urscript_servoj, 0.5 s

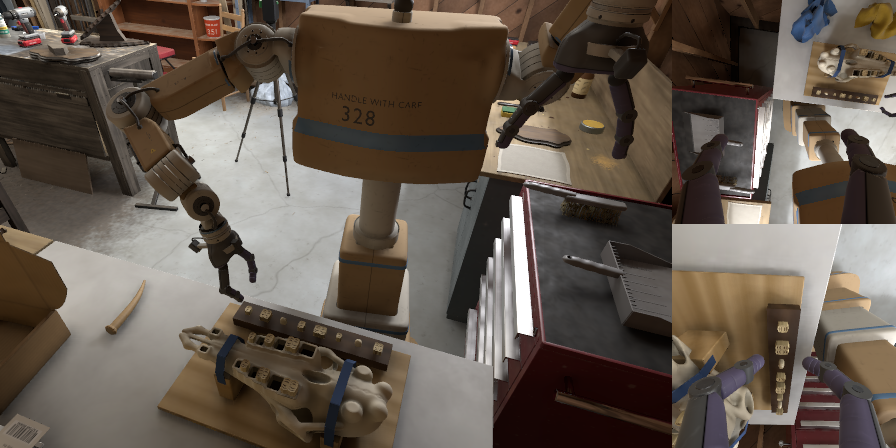R joints 40 62 -66 116 -64 -17 -40, 272 -283 128, 4 31 -95, -99 17 1, 43, tips 0 -31 145, 0 29 145. L joints 158 15 -130 91 -81 63 -123, 341 227 576, 0 0 -100, 0 -100 0, 126, tips 0 75 146, 0 -74 147. Torso joints 699. Base. Camera 858 -9 806, -78 -9 -62, -15 99 3
servoj([0.6915, 1.0878, -1.1442, 2.0317, -1.1174, -0.3031, -0.6982]) # right
rq_move(167) # right
set_thumb([0.000, -0.031, 0.145]) # right
set_index([0.000, 0.029, 0.145]) # right
servoj([2.7629, 0.2642, -2.2608, 1.5967, -1.4101, 1.1077, -2.1445]) # left
rq_move(0) # left
set_thumb([0.000, 0.075, 0.146]) # left
set_index([0.000, -0.074, 0.147]) # left
set_torso([0.699])
set_base([0.000, 0.000, 0.0000])

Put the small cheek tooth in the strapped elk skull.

servoj([0.5836, 1.0275, -1.1842, 1.8539, -0.9521, -0.3421, -0.8869]) # right
rq_move(155) # right
set_thumb([0.000, -0.034, 0.146]) # right
set_index([0.000, 0.033, 0.146]) # right
set_base([0.000, 0.000, 0.0001])
